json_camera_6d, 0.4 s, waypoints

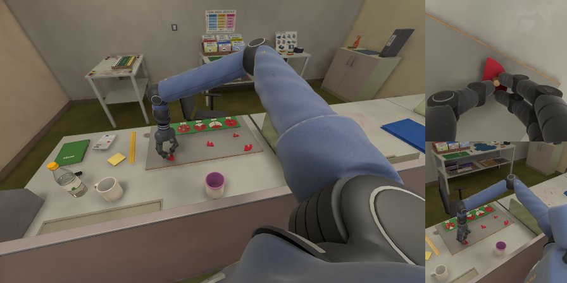R -257 68 904, -6 77 63, -81 33 -48, 2, tips 0 -13 176, 15 12 178, -15 9 177. Base. Head -34 42. Camera 715, 0 -74 -67
{"arm": {"position": [-0.257, 0.068, 0.904], "rotation": [0.580, 0.541, -0.610, -0.813, 0.329, -0.481], "gripper": 0.002, "thumb": [0.000, -0.013, 0.176], "index": [0.015, 0.012, 0.178], "middle": [-0.015, 0.009, 0.177]}, "base": [0.000, 0.000, 0.000], "head": [-0.586, 0.729]}

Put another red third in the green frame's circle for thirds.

{"arm": {"position": [-0.212, 0.014, 0.933], "rotation": [0.370, 0.612, -0.699, -0.925, 0.169, -0.341], "gripper": 0.000, "thumb": [0.000, -0.010, 0.175], "index": [0.015, 0.008, 0.177], "middle": [-0.015, 0.009, 0.177]}, "base": [0.000, 0.000, 0.000], "head": [-0.583, 0.727]}
